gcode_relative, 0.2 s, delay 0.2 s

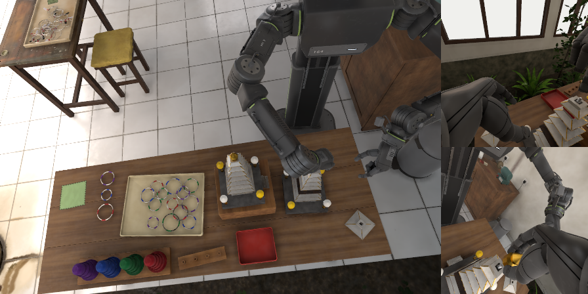R 551 -106 1157, 0 0 -100, -49 87 0, 18, tips 12 24 104, 20 54 105, 6 55 105, -9 36 47, -18 35 43. L 554 35 1124, 3 -64 -77, -100 -5 0, 29, tips 12 -11 105, 12 -67 106, 6 -37 62, -8 -34 55, -18 -33 50. Base. Camera 896 -281 2073, -41 -14 -90, -3 99 -14

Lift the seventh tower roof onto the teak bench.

T1 G91 G1 X-13.8 Y-21.7 Z8.8 A0.0 B-0.2 C-7.6 S2.8
T2 G91 G1 X-1.3 Y-29.1 Z4.5 A0.0 B0.0 C0.0 S28.8
